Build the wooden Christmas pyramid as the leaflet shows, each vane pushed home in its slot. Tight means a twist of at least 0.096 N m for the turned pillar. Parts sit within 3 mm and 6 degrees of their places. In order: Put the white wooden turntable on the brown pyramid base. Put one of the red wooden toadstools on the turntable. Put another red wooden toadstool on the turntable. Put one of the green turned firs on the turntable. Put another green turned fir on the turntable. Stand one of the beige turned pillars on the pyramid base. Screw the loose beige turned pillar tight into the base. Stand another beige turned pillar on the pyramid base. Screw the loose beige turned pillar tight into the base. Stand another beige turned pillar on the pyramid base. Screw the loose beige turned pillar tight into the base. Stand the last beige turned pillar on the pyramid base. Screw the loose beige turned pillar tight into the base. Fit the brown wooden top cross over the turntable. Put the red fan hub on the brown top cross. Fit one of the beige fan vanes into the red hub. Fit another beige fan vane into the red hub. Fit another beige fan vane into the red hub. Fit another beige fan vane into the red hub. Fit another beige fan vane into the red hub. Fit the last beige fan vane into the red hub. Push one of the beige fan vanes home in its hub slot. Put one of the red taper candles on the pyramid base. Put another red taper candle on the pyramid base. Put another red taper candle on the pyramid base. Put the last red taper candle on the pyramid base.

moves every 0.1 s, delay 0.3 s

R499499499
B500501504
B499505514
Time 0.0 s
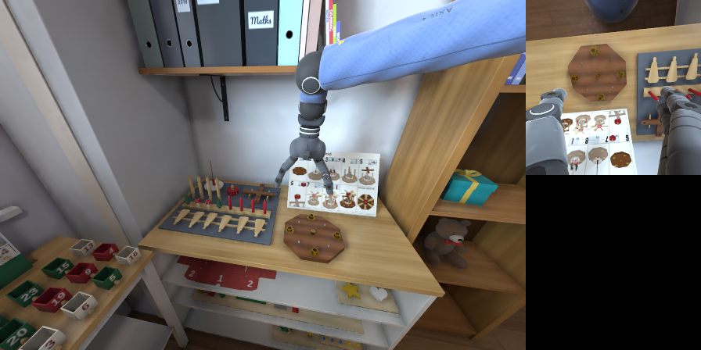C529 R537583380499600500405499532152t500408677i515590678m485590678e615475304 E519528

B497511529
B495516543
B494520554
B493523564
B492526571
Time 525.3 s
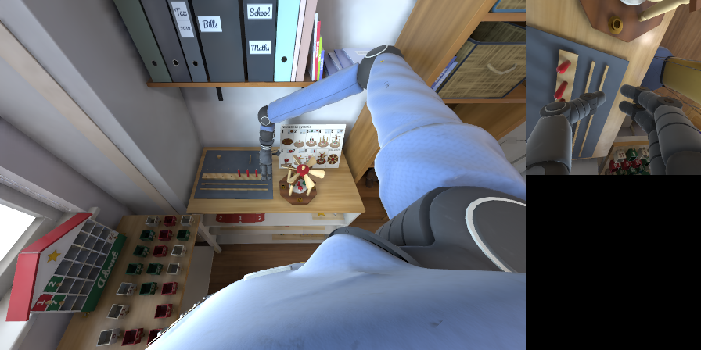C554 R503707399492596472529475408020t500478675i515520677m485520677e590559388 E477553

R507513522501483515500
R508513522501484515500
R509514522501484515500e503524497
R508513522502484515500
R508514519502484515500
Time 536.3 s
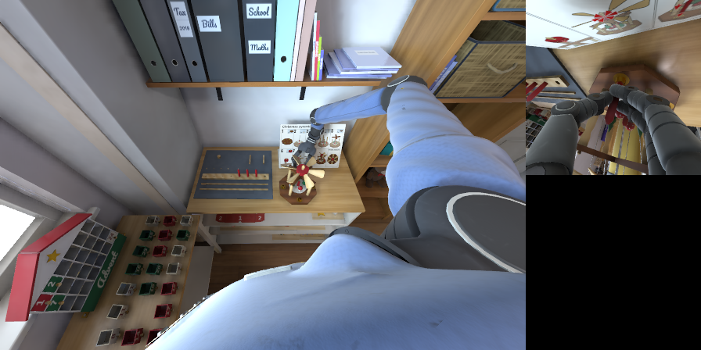C554 R557722426464583458591523467000t500488676i515503675m485515678e612575378 E477553

R499504498
R499504498
R499503498
hold
hold
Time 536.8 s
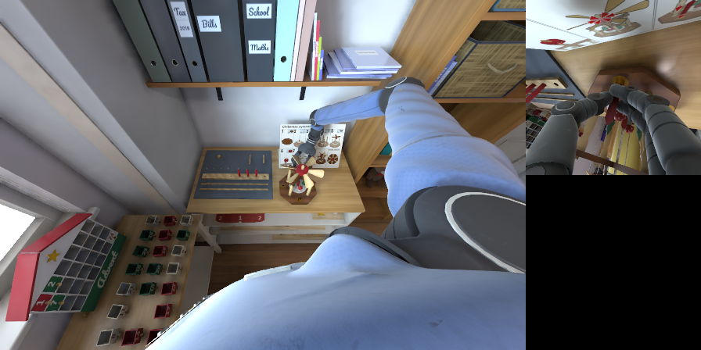C554 R558724426464583458591523467000t500488676i515503675m485515678e611576378 E477553

hold
hold
hold
hold
Rt500504499m500493498
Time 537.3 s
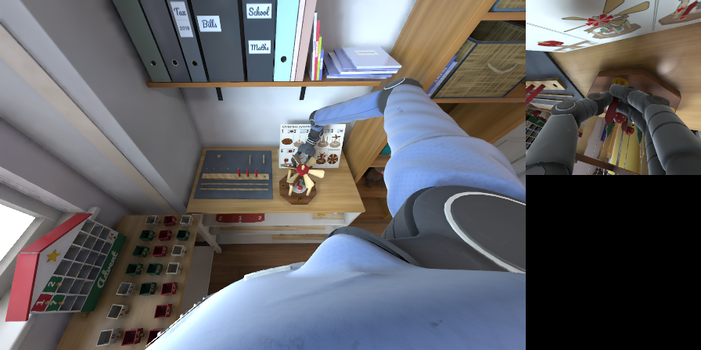C554 R558725426464583458591523467000t500488676i515503675m485515678e611577378 E477553

Rt500501500m500499500
Rt500499500i500501500m500501500
Rt500497500i500503500m500503500
Rt500496499i500505500m500503499
Rt500494500i500510501m500506500
Rt500493500i500514502m500507500
Ri500512502m500504500
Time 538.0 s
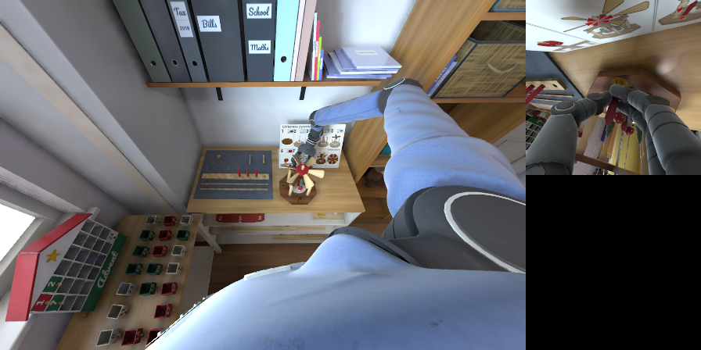C554 R558725426464583458591523467002t500486676i515504675m485517678e611577378 E477553

Ri500509502m500500499
Rt500498500m500498500
R502498501t500497500i500505500m500501500
R507498506i500503500
R510497511501501500500
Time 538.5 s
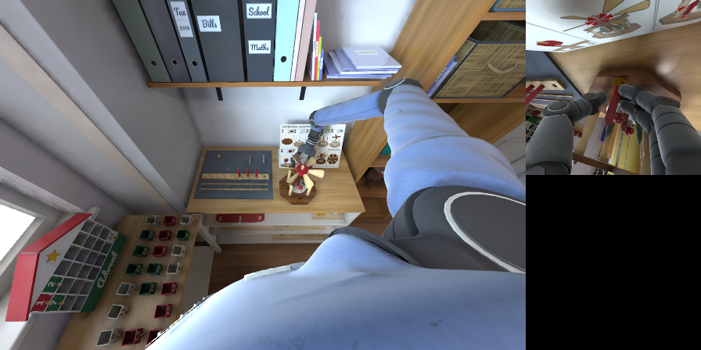C554 R557725425464583458591523467020t500478676i515519677m485523678e611577378 E477553

R509495511503502500500
R504489510505503500500
R493479511507505501500i500501500
R479472514507507502500
R464473516506510503500
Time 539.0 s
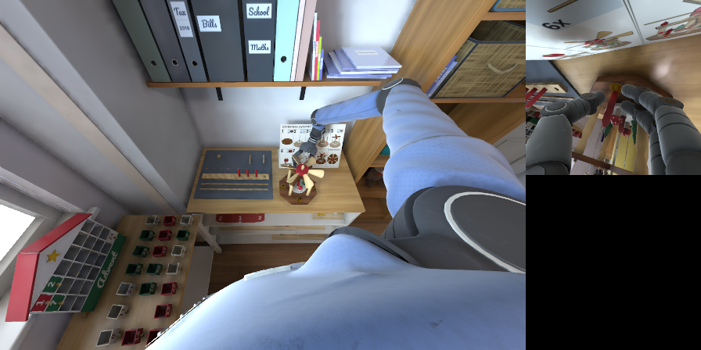C554 R561725430463584459591524466026t500475676i515523678m485524678e611577378 E477553

R450481516505513502500
R441493513505516501500
R435503508504518500500
R435511499503518498500
R437515489502517496500
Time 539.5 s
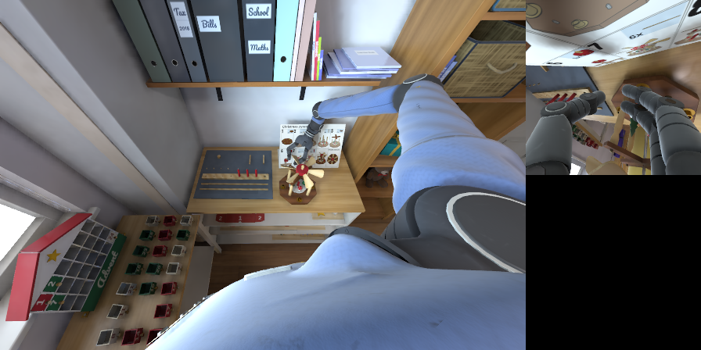C554 R547714438456586475584530456026t500475676i515524678m485524678e619573375 E477553

R442516478500515496500
R451516472498514497500e484520503
R461515471496512501500e490519500
R470514473495510505500
R479512477494508507500
